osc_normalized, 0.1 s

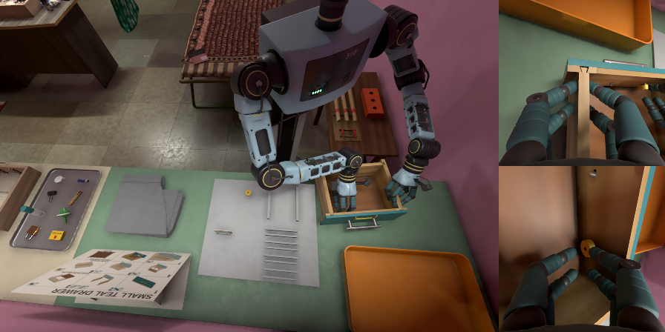R 399 -17 67, 50 -20 -84, 77 -34 54, 16, tips 18 -15 131, 19 18 132, -19 15 131, -19 -15 131. L 468 163 93, 41 -43 -80, -38 -88 27, 8, tips 19 12 131, 19 -13 131, -19 -18 130, -19 6 130. Base. Camera 509 -421 947, -45 16 -88, 43 90 -6

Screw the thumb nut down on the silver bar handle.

[0.004, 0.007, 0.017, 0.000, 0.000, 0.000, 0.98, 0.000, 0.000, 0.000, 0.000, 0.000, 0.000, 0.000, 0.000, 0.000, 0.000, 0.000, 0.000, 0.000, 0.000, 0.000, 0.000, 0.000, 0.000, 1.00, 0.000, 0.000, 0.000, 0.000, 0.000, 0.000, 0.000, 0.000, 0.000, 0.000, 0.000, 0.000, 0.000, 0.000, 0.000]
